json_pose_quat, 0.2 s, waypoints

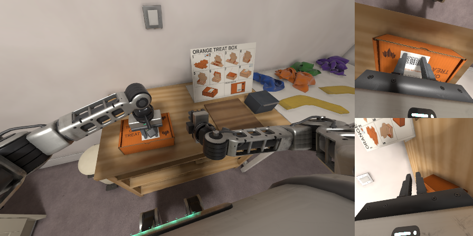R 421 -164 136, 91 -4 -42, -42 2 -91, 12. L 405 19 85, 0 0 -100, 5 100 0, 35. Base. Head -15 50. Camera 114 -20 517, 62 -17 -77, -26 -97 0
{"right": {"position": [0.421, -0.164, 0.136], "rotation": [0.373, -0.583, 0.609, -0.387], "gripper": 0.012}, "left": {"position": [0.405, 0.019, 0.085], "rotation": [0.002, 0.023, 1.000, -0.001], "gripper": 0.035}, "base": [0.000, 0.000, 0.000], "head": [-0.263, 0.872]}

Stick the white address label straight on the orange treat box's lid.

{"right": {"position": [0.421, -0.164, 0.135], "rotation": [0.372, -0.584, 0.609, -0.387]}, "left": {"position": [0.405, 0.019, 0.079], "rotation": [0.004, 0.023, 1.000, -0.006]}}
